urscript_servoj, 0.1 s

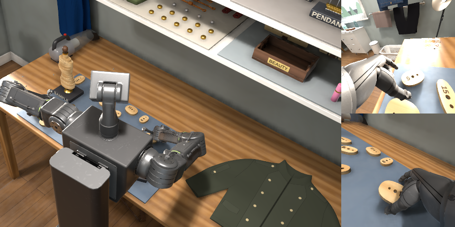R joints 68 4 -118 64 27 -25 111, 550 97 23, -7 40 -91, 99 15 0, 51, tips 13 -4 104, 13 83 105, 5 37 62, -9 33 55, -18 32 50. L joints 2 84 -49 89 26 -60 172, 331 661 66, 44 24 -86, 48 -88 0, 45, tips 13 1 105, 13 -78 105, 5 -36 62, -8 -34 55, -18 -33 50. Torso joints 801. Base. Camera -721 -552 1596, 66 29 -70, 50 -86 11
servoj([1.1907, 0.0757, -2.0667, 1.1122, 0.4708, -0.4419, 1.9415]) # right
rq_move(93) # right
set_thumb([0.013, -0.004, 0.104]) # right
set_index([0.013, 0.083, 0.105]) # right
set_middle([0.005, 0.037, 0.062]) # right
set_ring([-0.009, 0.033, 0.055]) # right
set_little([-0.018, 0.032, 0.050]) # right
servoj([0.0324, 1.4728, -0.8565, 1.5525, 0.4495, -1.0390, 3.0016]) # left
rq_move(111) # left
set_thumb([0.013, 0.001, 0.105]) # left
set_index([0.013, -0.078, 0.105]) # left
set_middle([0.005, -0.036, 0.062]) # left
set_ring([-0.008, -0.034, 0.055]) # left
set_little([-0.018, -0.033, 0.050]) # left
set_torso([0.801])
set_base([0.000, 0.000, 0.0000])

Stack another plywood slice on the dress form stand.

servoj([1.1720, 0.0693, -2.0607, 1.0886, 0.4565, -0.4347, 1.9421]) # right
rq_move(91) # right
set_thumb([0.013, -0.004, 0.105]) # right
set_index([0.013, 0.082, 0.105]) # right
servoj([0.0327, 1.4719, -0.8564, 1.5511, 0.4495, -1.0384, 3.0007]) # left
set_index([0.013, -0.079, 0.105]) # left
set_middle([0.005, -0.037, 0.062]) # left
set_base([0.000, 0.000, 0.0001])
